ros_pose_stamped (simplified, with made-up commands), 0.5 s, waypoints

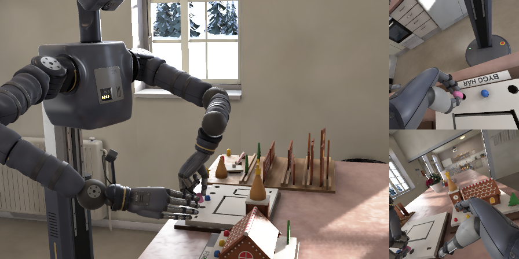R 533 -236 1024, 13 89 -44, 98 -4 20, 96, tips 15 -12 123, 21 106 124, 4 106 125, -13 107 122, -28 104 102. L 476 -34 972, 22 16 -96, 79 55 27, 10, tips 15 -35 124, 24 -59 125, 6 -60 125, -10 -42 56, -22 -42 51. Base. Camera 1211 -1238 1480, -51 83 -22, 85 52 -2
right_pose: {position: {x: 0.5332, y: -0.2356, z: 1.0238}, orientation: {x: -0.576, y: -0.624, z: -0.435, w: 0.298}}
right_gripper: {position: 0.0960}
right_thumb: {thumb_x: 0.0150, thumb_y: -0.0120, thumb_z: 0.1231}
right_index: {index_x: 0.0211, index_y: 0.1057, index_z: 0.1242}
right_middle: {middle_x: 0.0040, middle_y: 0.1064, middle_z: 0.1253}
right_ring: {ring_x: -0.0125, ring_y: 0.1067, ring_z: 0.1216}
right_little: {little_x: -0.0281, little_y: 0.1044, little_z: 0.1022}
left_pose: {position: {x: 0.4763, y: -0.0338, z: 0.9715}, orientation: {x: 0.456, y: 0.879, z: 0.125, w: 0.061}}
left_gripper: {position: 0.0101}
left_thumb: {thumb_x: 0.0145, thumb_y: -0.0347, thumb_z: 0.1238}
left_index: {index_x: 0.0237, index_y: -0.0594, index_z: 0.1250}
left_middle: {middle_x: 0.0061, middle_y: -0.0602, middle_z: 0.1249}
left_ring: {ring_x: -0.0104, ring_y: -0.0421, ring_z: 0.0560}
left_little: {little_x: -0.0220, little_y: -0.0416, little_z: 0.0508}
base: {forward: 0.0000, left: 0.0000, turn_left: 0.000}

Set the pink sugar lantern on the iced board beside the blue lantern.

right_pose: {position: {x: 0.5330, y: -0.2346, z: 1.0241}, orientation: {x: -0.576, y: -0.625, z: -0.435, w: 0.298}}
right_index: {index_x: 0.0211, index_y: 0.1056, index_z: 0.1243}
right_ring: {ring_x: -0.0126, ring_y: 0.1067, ring_z: 0.1216}
left_pose: {position: {x: 0.4800, y: -0.0320, z: 0.9652}, orientation: {x: 0.455, y: 0.879, z: 0.126, w: 0.068}}
left_gripper: {position: 0.0000}
left_thumb: {thumb_x: 0.0155, thumb_y: -0.0465, thumb_z: 0.1198}
left_index: {index_x: 0.0222, index_y: -0.0541, index_z: 0.1236}
left_middle: {middle_x: 0.0059, middle_y: -0.0542, middle_z: 0.1226}
left_ring: {ring_x: -0.0107, ring_y: -0.0424, ring_z: 0.0558}
left_little: {little_x: -0.0214, little_y: -0.0419, little_z: 0.0513}
